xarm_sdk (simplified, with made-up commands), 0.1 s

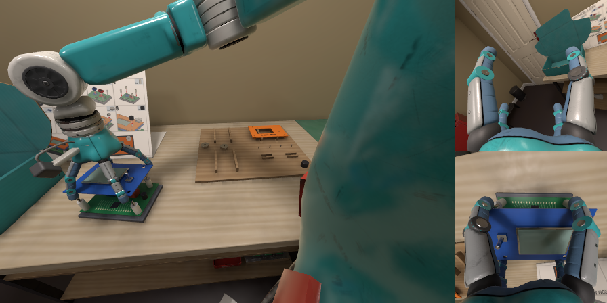R 483 -125 84, 0 1 -100, 97 -23 0, 126, tips 0 -76 121, 76 0 121, 0 76 121, -76 0 121. L 344 406 368, 95 -31 -7, -29 -94 17, 126, tips 0 73 123, 73 0 123, 0 -73 123, -73 0 123. Base. Head -55 36. Camera 126 -72 343, 46 -66 -59, -82 -57 0
right.set_servo_cartesian([483.5, -125.5, 83.6, 179.8, -0.4, 76.7])
right.set_gripper_position(850)
right.move_thumb(0.0, -75.6, 120.8)
right.move_index(75.5, 0.0, 121.0)
right.move_middle(0.0, 76.0, 120.8)
right.move_ring(-75.8, 0.0, 120.8)
left.set_servo_cartesian([344.3, 406.2, 368.3, 112.1, -79.2, 50.4])
left.set_gripper_position(850)
left.move_thumb(0.0, 72.7, 123.1)
left.move_index(72.8, 0.0, 123.1)
left.move_middle(0.0, -72.8, 123.1)
left.move_ring(-72.8, 0.0, 123.1)
base.move(0.0, 0.0, 0.0)
head.move(-54.9, 36.1)

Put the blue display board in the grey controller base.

right.set_servo_cartesian([483.2, -124.2, 79.8, 179.8, -0.4, 76.7])
right.set_gripper_position(831)
right.move_thumb(0.0, -66.2, 124.2)
right.move_index(60.5, -2.0, 126.0)
right.move_middle(0.0, 62.0, 125.8)
right.move_ring(-60.8, -2.0, 125.8)
left.set_servo_cartesian([344.2, 406.2, 368.3, 112.0, -79.3, 50.6])
